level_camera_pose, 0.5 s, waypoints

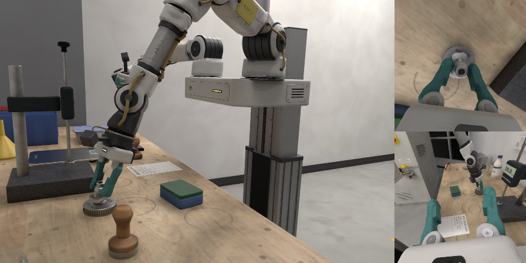R -212 35 1011, 37 7 -93, -90 -22 -38, 72. L -195 237 624, -30 93 -19, -73 -10 67, 23. Camera 289, 0 18 98, 100 -2 0
R447509503537507407410478462072 L451559406470593481427490567023

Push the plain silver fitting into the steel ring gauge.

L450560407477594474426501567000
